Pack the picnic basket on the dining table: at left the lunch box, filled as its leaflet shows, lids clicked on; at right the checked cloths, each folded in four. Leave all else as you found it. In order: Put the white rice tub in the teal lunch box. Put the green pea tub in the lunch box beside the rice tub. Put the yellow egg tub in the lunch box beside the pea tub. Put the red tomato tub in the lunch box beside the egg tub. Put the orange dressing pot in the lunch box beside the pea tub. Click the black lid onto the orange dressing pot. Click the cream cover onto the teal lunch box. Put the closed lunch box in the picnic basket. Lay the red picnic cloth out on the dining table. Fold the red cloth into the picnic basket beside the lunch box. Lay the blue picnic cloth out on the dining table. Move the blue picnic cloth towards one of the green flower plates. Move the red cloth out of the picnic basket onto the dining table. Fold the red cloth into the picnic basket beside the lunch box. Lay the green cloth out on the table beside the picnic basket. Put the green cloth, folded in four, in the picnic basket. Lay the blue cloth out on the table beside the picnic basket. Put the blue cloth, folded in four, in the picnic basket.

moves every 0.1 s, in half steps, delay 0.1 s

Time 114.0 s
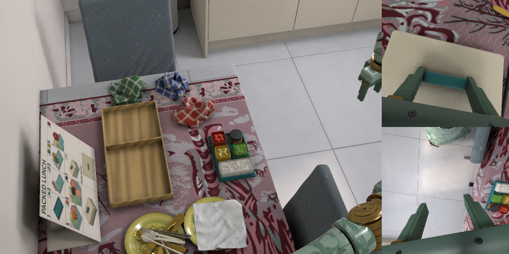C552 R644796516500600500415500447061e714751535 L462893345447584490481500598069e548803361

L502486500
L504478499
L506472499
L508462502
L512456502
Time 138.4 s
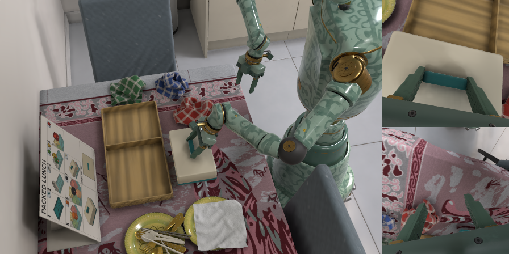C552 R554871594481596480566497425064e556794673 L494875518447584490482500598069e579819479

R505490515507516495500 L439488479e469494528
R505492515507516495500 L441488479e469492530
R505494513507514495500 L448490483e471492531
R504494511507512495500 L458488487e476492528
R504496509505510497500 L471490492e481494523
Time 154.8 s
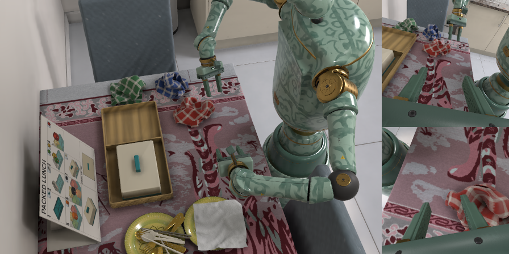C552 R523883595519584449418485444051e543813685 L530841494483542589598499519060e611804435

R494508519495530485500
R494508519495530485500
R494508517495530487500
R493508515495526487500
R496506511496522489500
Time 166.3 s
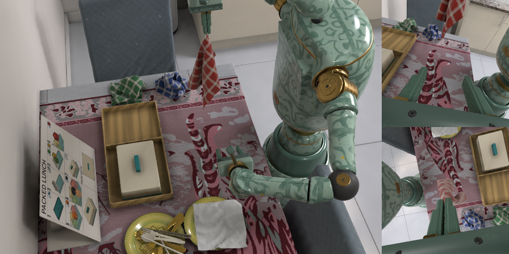C552 R513782576507594466402500481002e525761658 L530841494483542589598499519060e611804435

hold
hold
hold
hold
hold
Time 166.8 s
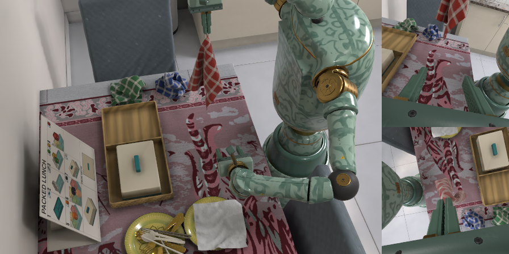C552 R513782576507594466402500481002e525761658 L530841494483542589598499519060e611804435

hold
hold
hold
hold
hold
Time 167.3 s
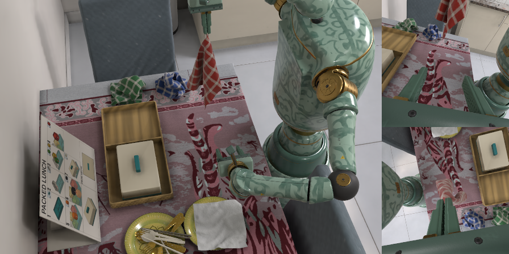C552 R513782576507594466402500481002e525761658 L530841494483542589598499519060e611804435

hold
hold
hold
hold
hold
hold
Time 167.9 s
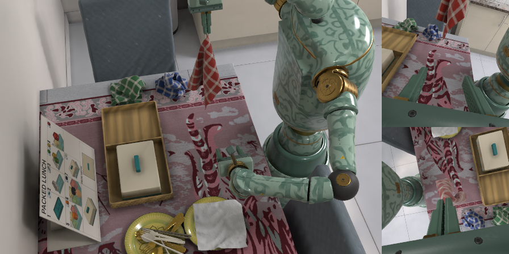C552 R513782576507594466402500481002e525761658 L530841494483542589598499519060e611804435

hold
hold
hold
hold
hold
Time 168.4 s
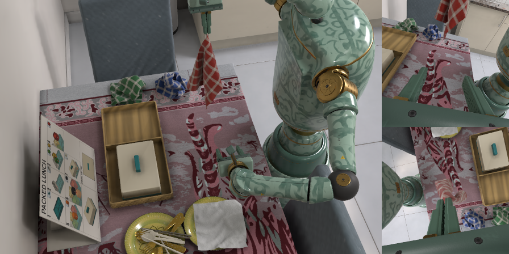C552 R513782576507594466402500481002e525761658 L530841494483542589598499519060e611804435

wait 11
R500498500500504500500
R500498500500510500500
R502500500500514500500
R502500500500518500500
R500500500500524500500
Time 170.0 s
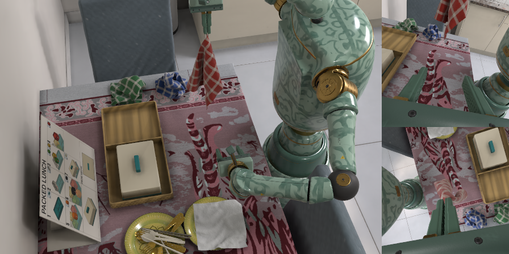C552 R513782576504594466400500490002e525761659 L530841494483542589598499519060e611804435

R500498500500530500500
R502498502500532500500
R502500502500532500500
R500500500500532500500
R500498500502530500500
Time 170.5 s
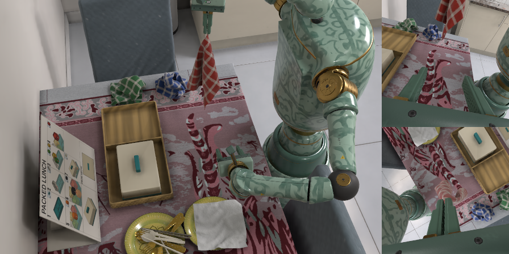C552 R512782576494594466402500519002e525760660 L530841494483542589598499519060e611804435

R502498500502530500500
R502500500500532500500
R502500500500532500500
R500498500500530500500
R502500500500530500500
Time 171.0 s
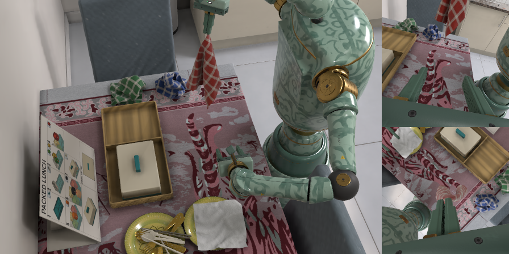C552 R512782576484594469411500546002e526758659 L530841494483542589598499519060e611804435

R502500500500532500500
R500498500500532500500
R500498500500530500500
R502500500500530500500
R502500500502532500500
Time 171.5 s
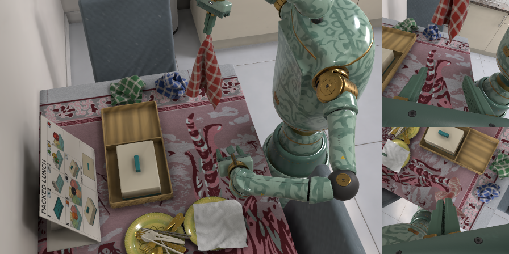C552 R513782576476594475428500570002e526756657 L530841494483542589598499519060e611804435

R502498500502532500500
R500498500500530500500
R500500500500530500500
R502500502500532500500
R502498500500532500500
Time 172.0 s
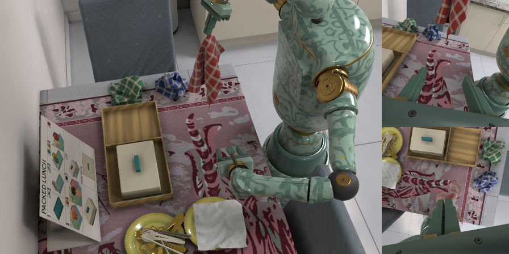C552 R512782576470594483452500588002e526753654 L530841494483542589598499519060e611804435

R502498500500530500500
R500500500500530500500
R500500500500530500500
R502498500500530500500
R502498500500530500500
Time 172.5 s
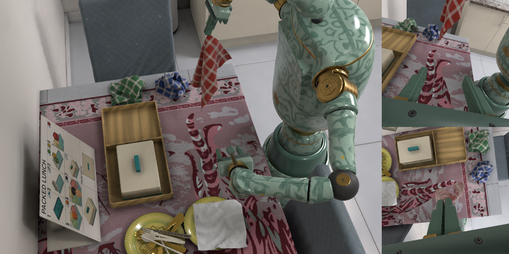C552 R513782576466594493481500598002e527750650 L530841494483542589598499519060e611804435

R502500500500528500500
R502500500502522500500
R500498502500516500500
R500498500500512500500
hold
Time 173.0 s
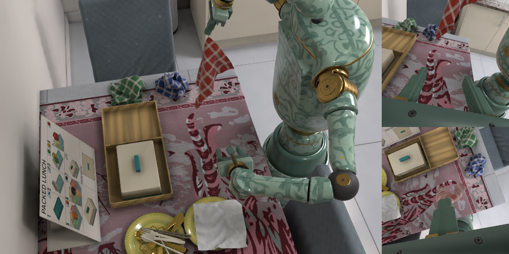C552 R512782576465594499497500600000e527748646 L530841494483542589598499519060e611804435

R502500500
hold
hold
hold
hold
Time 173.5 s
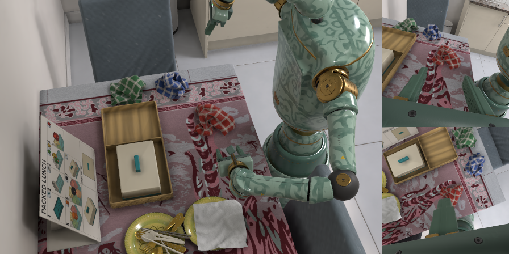C552 R513782576465594499498500600000e527748646 L530841494483542589598499519060e611804435

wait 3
L501504506499498496500
L501510513500494492500
L502516519499490487500
L503522523500486482500
L506528530499482477500
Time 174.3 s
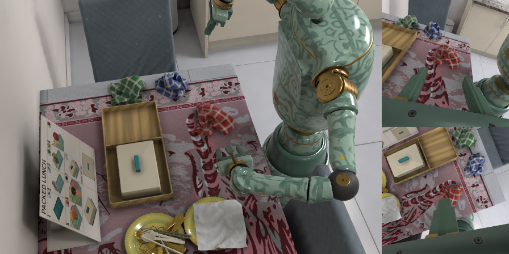C552 R513782576465594499498500600000e527748646 L530844497481544588597492524060e611804435

L507534536498480473500
L504536538498478471500
L504534538500478473500
L506536538498478473500
L506536538498478471500
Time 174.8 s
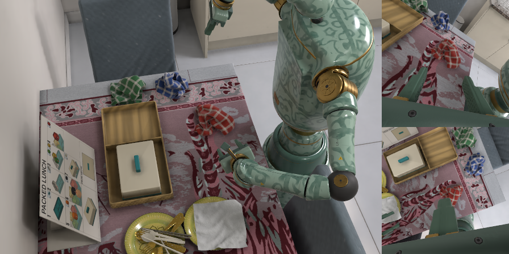C552 R513782576465594499498500600000e527748646 L532853507477550583585469542060e610806436

L504534538498478471500
L504536538498480471500
L506534538498480473500
L506534538498478471500
L506534538498478471500
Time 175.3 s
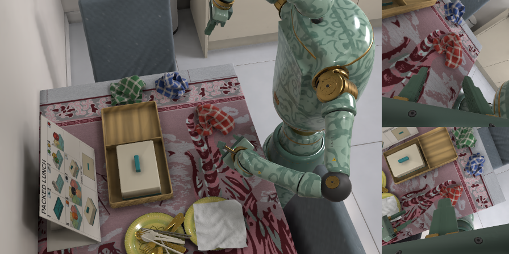C552 R513782576465594499498500600000e527748646 L533863517476559577564450558060e605810438

L507536536498478471500
L506536538498478471500
L506536538498478471500e467514511
L507536536498478473500e465512513
L509534537498478473500
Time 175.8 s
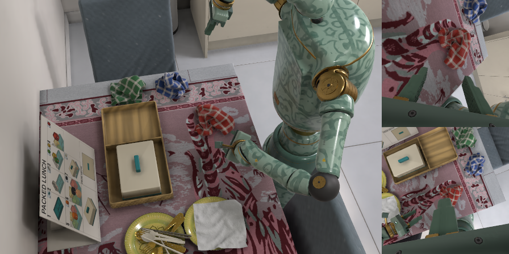C552 R513782576465594499498500600000e527748646 L535873527478567571536438570060e597814441

L508534539498478471500
L508536539498478471500
L506536538498478471500
L507534536500478471500
L507530532499482475500
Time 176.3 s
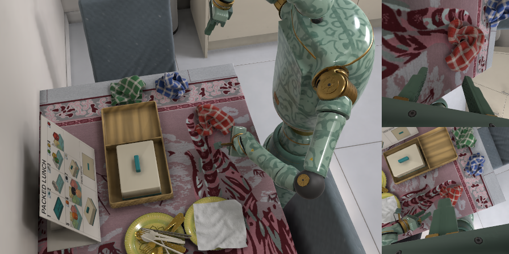C552 R513782576465594499498500600000e527748646 L537883538483574566504434575060e588821447

L507524526498484479500
L506516522499488485500
L503512515500492490500
L503506507499496494500
L502502502
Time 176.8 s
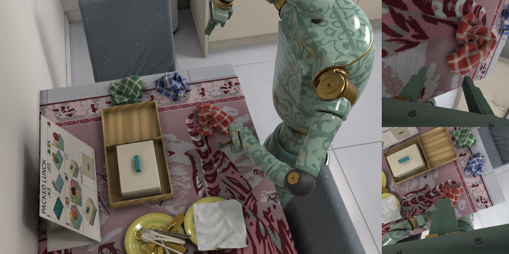C552 R513782576465594499498500600000e527748646 L538888543487576563485436575060e585825451

hold
hold
L498502508506500501500
L497508516514500503500
L495514523521500507500
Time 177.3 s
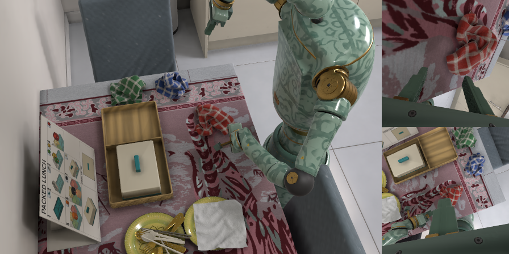C552 R513782576465594499498500600000e527748646 L538889545487574567485432572060e585826452

L492518529527500508500
L491520533531500507500
L491520533529500506500
L492520529523500507500
L492518527517498506500
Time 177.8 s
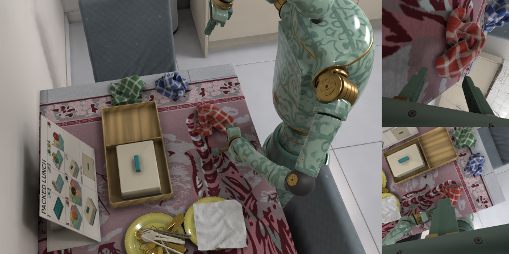C552 R513782576465594499498500600000e527748646 L536895553484554583490416553060e588836457

L495516525509498504500
L495514525504500501500
L495510525
L495508523
L495504522
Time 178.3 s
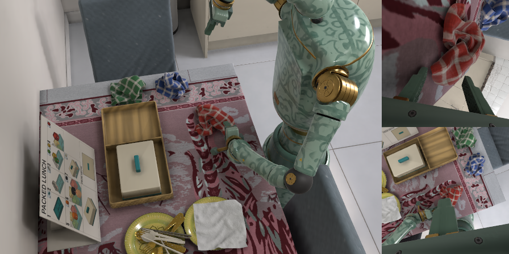C552 R513782575465594499498500600000e527748646 L534898560483550585490413549060e588841463

L497504526
L497504526
L497504522
L498504518
hold
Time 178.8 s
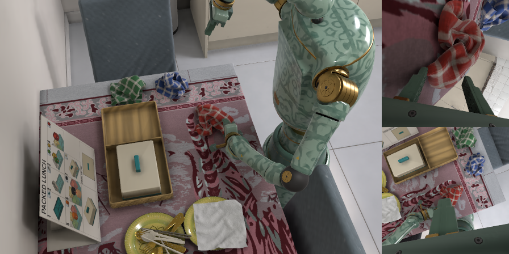C552 R513782575465594499498500600000e527748646 L533898563483551584490414550060e585841464

hold
L501500515500500502500
L500498518
L499496522498500500500
L498492520e476490505
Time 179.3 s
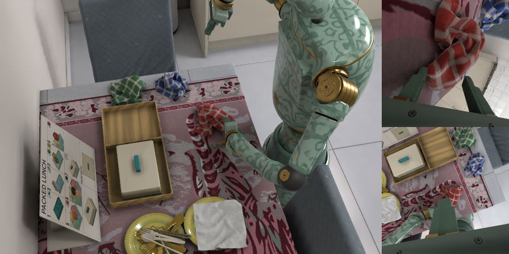C552 R512782576465594499498500600000e527748646 L533898566483553583490415552060e583841466

L495492522498498500500e476492507
L495494522e483498511
L496496518e487500512
L498498512
L500498508
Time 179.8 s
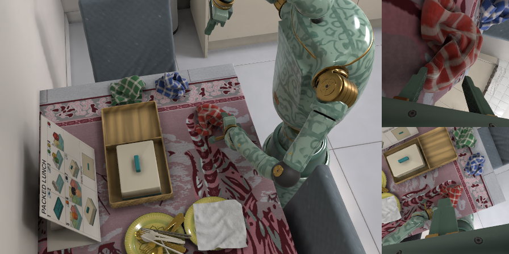C552 R513782576465594499498500600000e527748646 L532896571483553583489415552060e578840468

hold
hold
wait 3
L500502500498500500500
L500506502494500499500
L499508504492502498500
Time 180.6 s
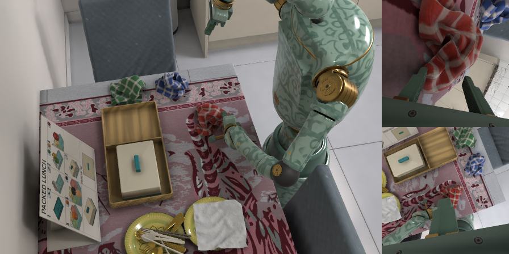C552 R513782576465594499498500600000e527748646 L532897571483555582489416554060e577840468

L499510506490502498500
L499510506490500498500
L499510504490500498500
L502498498502500500500
hold
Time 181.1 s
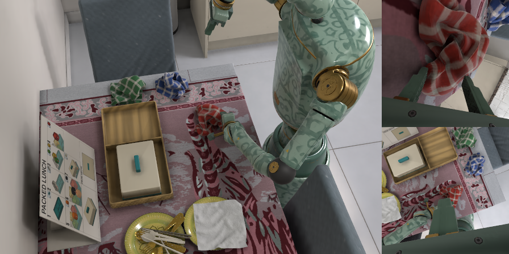C552 R513782576465594499498500600000e527748646 L532898572484560579489420559060e575839470

hold
hold
hold
hold
L500502500
L500502498498500500500
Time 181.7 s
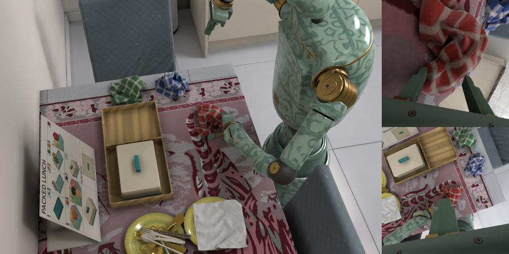C552 R513782576465594499498500600000e527748646 L532898572484558580489419557060e576839470

L500504498
hold
L501504496
L502502490
L504502482
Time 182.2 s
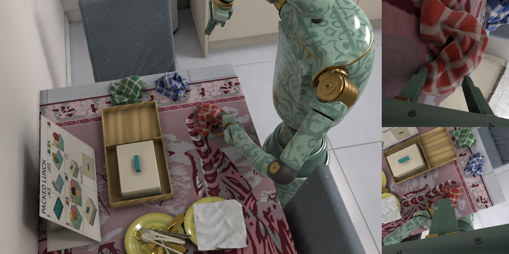C552 R513782576465594499498500600000e527748646 L532898571484559579489419558060e576839469

L505504475
L508504471
L509504469
L507504469
L507504469
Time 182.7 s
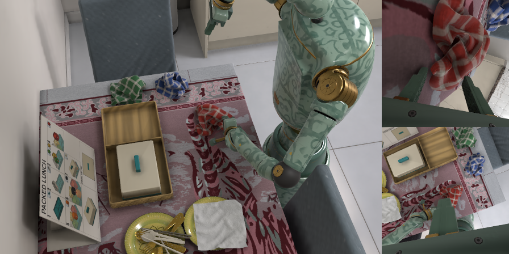C552 R513782576465594499498500600000e527748646 L534898565484559580489419557060e579837465

L507504469
L507504467
L507504467
L507504469
L506504471
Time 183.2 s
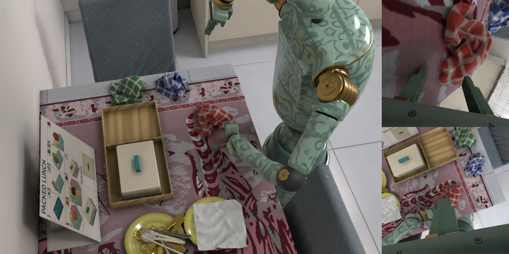C552 R513782576465594499498500600000e527748646 L535898558484558580489419557060e582835460

L505504477
L504504482
hold
hold
hold
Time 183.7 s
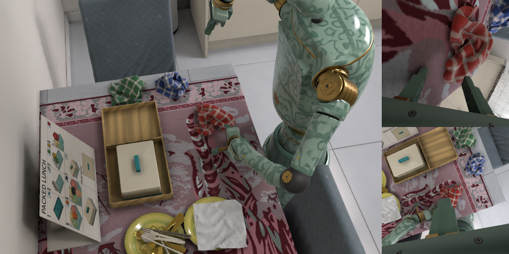C552 R513782576465594499498500600000e527748646 L535898555484558580489419557060e584835459

L501494496494500499496
L504486493486500497500
L501478496478502495500
L501478504471502494500
L499480512467500493500
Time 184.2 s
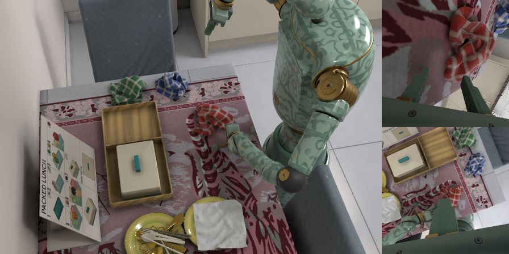C552 R513782575465594499498500600000e527748646 L536895555487570570487429569056e579830458

L497486516467498493500
L496488520467498493500
L496488520467500491500e436480544
L496486520465500491500
L496488518465500493500
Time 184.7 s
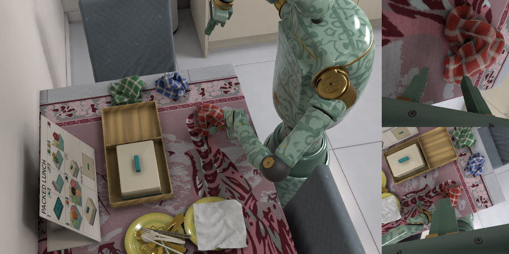C552 R513782576465594499498500600000e527748646 L535891559491589545483454587056e564825468

L498492518465500493500
L498498518467500493500
L498508518467500493500
L497518516469498493500
L498524512477500495500
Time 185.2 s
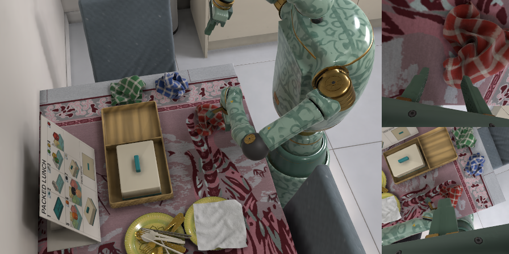C552 R513782576465594499498500600000e527748646 L534893564496599515481484597056e550820486

L498528508484500497500
L501530504490500498500
L502530502
L500530500500500500500
L500530502
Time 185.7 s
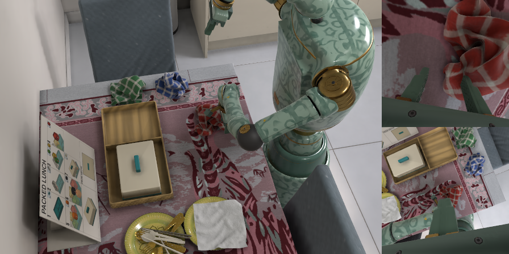C552 R513782576465594499498500600000e527748646 L534901565498600507481493598056e550824493

L502524502
L502516500
L502508500
hold
hold
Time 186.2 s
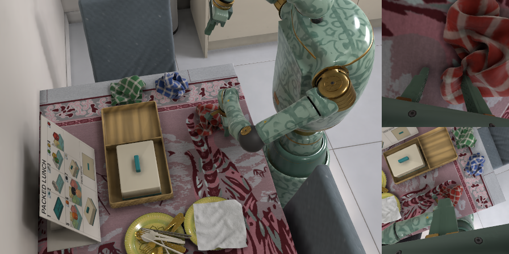C552 R513782576465594499498500600000e527748646 L534905565498600508481492598056e551826494

L500500502500500500492
L499500504500500500484
L499500506
L499500506500500500492
L499500506
L501500506500500500490
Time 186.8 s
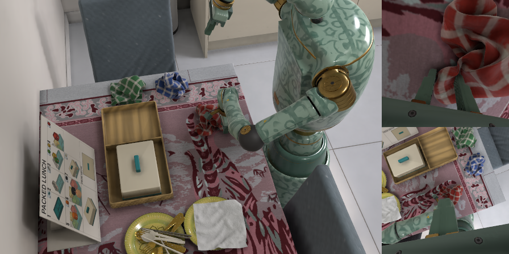C552 R513782576465594499498500600000e527748646 L533905566498600508481492598032e550826495

L501500506500500500490
L499500506500500500492
L499500506
L501500506500500500494
L501500506
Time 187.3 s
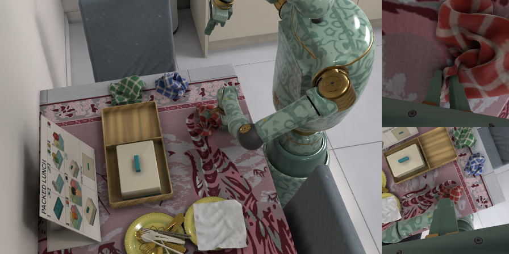C552 R513782576465594499498500600000e527748646 L533905568498600508481492598008e550826497

L499500506
L499500506
L499500506
hold
hold
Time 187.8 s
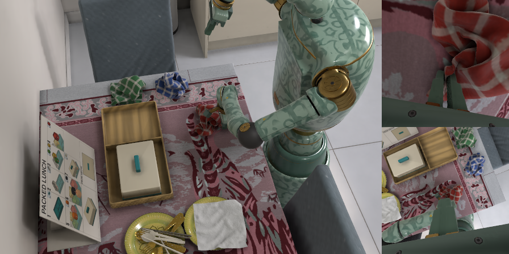C552 R513782576465594499498500600000e527748646 L533905569498600508481492598008e550827498

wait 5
L502502500
hold
hold
hold
L500494498
L501486494
L500476490502500500500
L499466485
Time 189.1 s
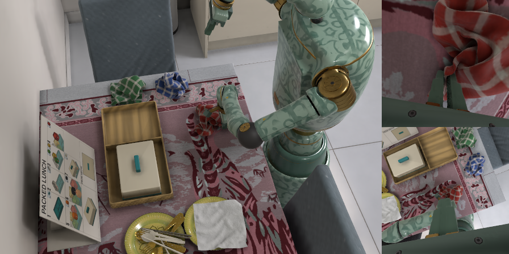C552 R513782576466594499498500600000e527748646 L533903569498600508481492598008e550825496

L499458484
L500450482
L498444479
L497438477
L497438477
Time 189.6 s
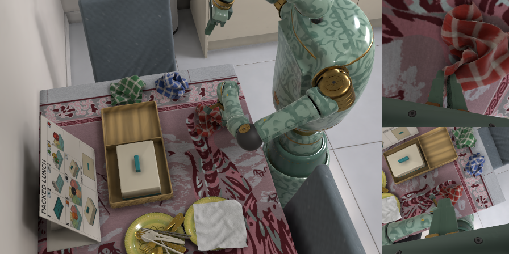C552 R513782576465594499498500600000e527748646 L532890564498600509481491598008e547816489

L497440477
L499450484
L499462487
L499480494
hold
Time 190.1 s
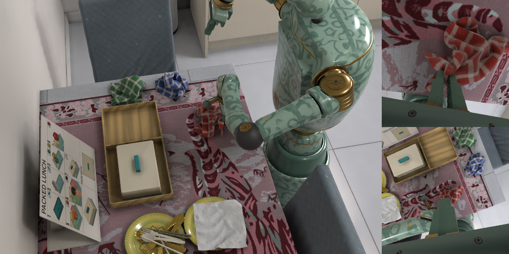C552 R513782576465594499498500600000e527748646 L531877559498600509481491598008e546808484

hold
L502500500
hold
hold
hold
R501504504500496502510 L501494496
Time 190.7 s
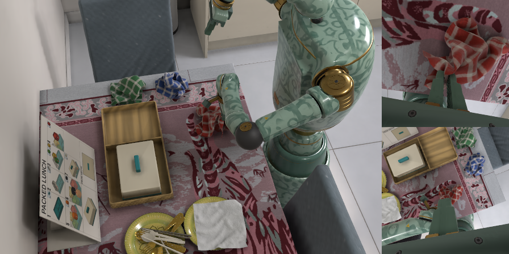C552 R513782576465594499498500600000e527748646 L531877559498600508481492598008e546808484

R500510510500490502515 L499486494502502500500
R498516518498484502500 L498478489
R497520522497478503507 L497472487500504500500
R496526528497472505500 L495466485498506500500
R497532532496468507508 L496460481500506500500
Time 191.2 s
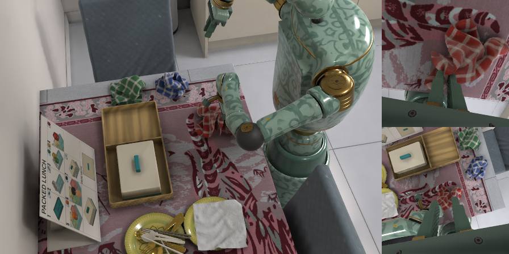C552 R512786580464593493484501599022e527753655 L531872556498600509483491598008e547804480

R497534534496466507500 L496456479500506500500
R497534534497466505507 L496456479500506500500
R497534534497466505500 L496456481500506500500
R497534534496466507508 L494456478500508500500
R499534535496466507500 L496458479498508500500
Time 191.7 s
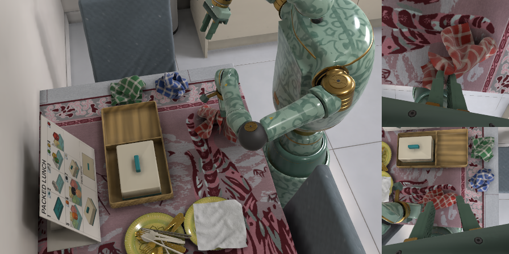C552 R511795589463590478454502589045e530766672 L529861551498600509489491599008e548796474

R499534535499466506506 L496458479498506500500
R497534532497466505500 L496458479500506498500
R498534530494466507503 L496458479500506498500
R499534522490470508500 L496456481500506500500
R501536515486472507503 L496456481500506500500
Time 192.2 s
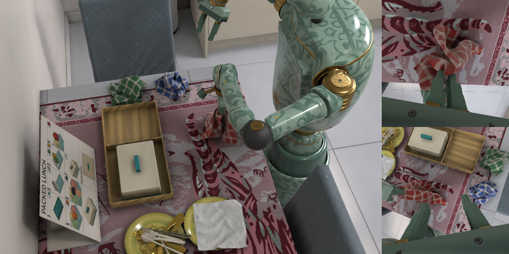C552 R511805597466587463428501569054e540778688 L528850545500600509495491599008e550788470

R499536504482474506500 L498456479500506500500
R499538496480476506503 L498456481498506500500
R500538490476478505500 L500456482498504500500
R503538484472478506500 L499456484500504500500e511480488
R504538482470480506500 L499454484500506500500
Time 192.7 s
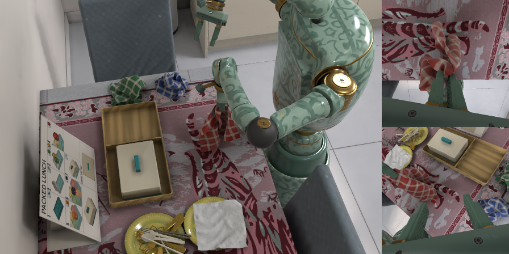C552 R510815597472576441414507550060e551788697 L527838540500600509500491600008e553781466

R504538482472480506505 L499456484
R502538482472480506500 L499454484500504500500
R504538482470480506503 L500456482500506500500
R504536482470480506500 L500456482
R503538484470480508503 L499454484500504498500
